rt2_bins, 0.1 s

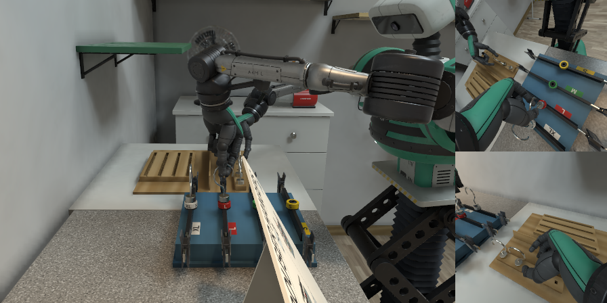R 475 -136 77, -7 57 -82, 99 12 0, 20, tips 15 23 124, 15 72 125, 6 43 74, -10 40 66, -21 39 59. L 523 190 148, 13 30 -94, 44 83 33, 0, tips 16 -35 124, 16 -56 125, 6 -44 71, -10 -41 63, -22 -40 57. Base. Camera 553 926 421, -4 -95 -30, -100 4 2

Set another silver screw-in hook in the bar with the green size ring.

0 128 128 128 128 128 128 203 128 128 128 128 128 128 128 128 128 128 128 128 128 128 128 128 128 130 129 126 152 255 128 128 128 128 128 128 128 128 128 128 128 128 128 128 128 128 128 128
